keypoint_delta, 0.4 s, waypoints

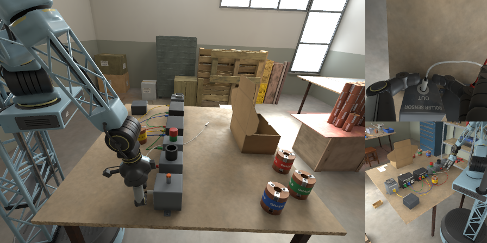R -122 539 452, 12 99 11, -16 -9 98, 25, tips 0 -25 158, 30 125 157, 0 23 160, -30 124 157. Base. Camera 1360, 2 46 89, 100 -4 0

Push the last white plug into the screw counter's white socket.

R488447499498500504500501495t500500500i500500500m500500500r500500500 B500500500
